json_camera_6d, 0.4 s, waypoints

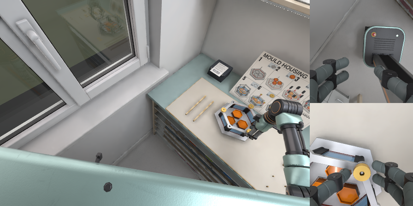R 491 143 755, 0 51 86, -59 69 -42, 33, tips 0 -25 145, 12 24 146, -12 25 147. L -225 330 641, 0 52 86, 99 13 -8, 38, tips 0 28 146, 12 -27 147, -12 -27 147. Base. Camera 826, 0 -52 -86
{"right": {"position": [0.491, 0.143, 0.755], "rotation": [0.810, 0.505, -0.298, -0.587, 0.694, -0.418], "gripper": 0.033, "thumb": [0.000, -0.025, 0.145], "index": [0.012, 0.024, 0.146], "middle": [-0.012, 0.025, 0.147]}, "left": {"position": [-0.225, 0.330, 0.641], "rotation": [0.152, -0.847, 0.510, 0.988, 0.131, -0.077], "gripper": 0.038, "thumb": [0.000, 0.028, 0.146], "index": [0.012, -0.027, 0.147], "middle": [-0.012, -0.027, 0.147]}, "base": [0.000, 0.000, 0.000]}

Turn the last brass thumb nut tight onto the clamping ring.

{"right": {"position": [0.491, 0.144, 0.757], "rotation": [0.910, 0.359, -0.207, -0.414, 0.780, -0.470], "gripper": 0.033, "thumb": [0.000, -0.026, 0.145], "index": [0.012, 0.024, 0.146], "middle": [-0.012, 0.024, 0.147]}, "left": {"position": [-0.226, 0.330, 0.641], "rotation": [0.152, -0.847, 0.510, 0.988, 0.130, -0.077], "gripper": 0.038, "thumb": [0.000, 0.028, 0.146], "index": [0.012, -0.027, 0.147], "middle": [-0.012, -0.027, 0.147]}, "base": [0.000, 0.000, 0.000]}
